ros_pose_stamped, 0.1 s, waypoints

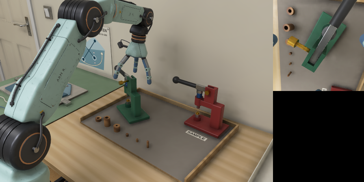R 542 70 203, -15 9 -98, 86 -48 -18, 142, tips 0 -82 146, 71 41 147, -71 41 147. Base. Camera -285 -564 653, 71 54 -45, 59 -81 -3
pose: {position: {x: 0.5416, y: 0.0700, z: 0.2031}, orientation: {x: -0.859, y: -0.505, z: 0.044, w: 0.077}}
gripper: {position: 0.1421}
thumb: {thumb_x: 0.0000, thumb_y: -0.0817, thumb_z: 0.1464}
index: {index_x: 0.0709, index_y: 0.0413, index_z: 0.1470}
middle: {middle_x: -0.0713, middle_y: 0.0413, middle_z: 0.1468}
base: {forward: 0.0000, left: 0.0000, turn_left: 0.000}

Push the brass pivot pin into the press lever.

pose: {position: {x: 0.5435, y: 0.0690, z: 0.1798}, orientation: {x: -0.859, y: -0.505, z: 0.044, w: 0.077}}
thumb: {thumb_x: 0.0000, thumb_y: -0.0813, thumb_z: 0.1469}
index: {index_x: 0.0708, index_y: 0.0413, index_z: 0.1470}
middle: {middle_x: -0.0712, middle_y: 0.0413, middle_z: 0.1468}
base: {forward: 0.0002, left: -0.0003, turn_left: 0.000}
